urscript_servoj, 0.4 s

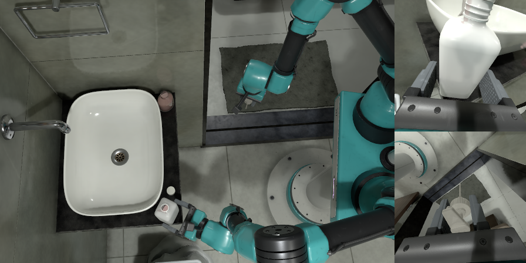R joints -10 39 136 -68 22 2, 484 -154 819, 0 0 -100, 97 -26 1, 33. L joints 14 52 119 -28 -67 -16, 687 299 812, 94 -29 -19, -29 -96 1, 77. Camera 576 433 2077, 6 -32 -94, -99 -15 -1
servoj([-0.1690, 0.6788, 2.3706, -1.1838, 0.3790, 0.0298]) # right
rq_move(166) # right
servoj([0.2513, 0.9137, 2.0832, -0.4890, -1.1660, -0.2713]) # left
rq_move(47) # left

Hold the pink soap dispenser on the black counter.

rq_move(178) # right
servoj([0.2535, 0.8868, 2.2434, -0.4701, -1.2846, -0.3369]) # left
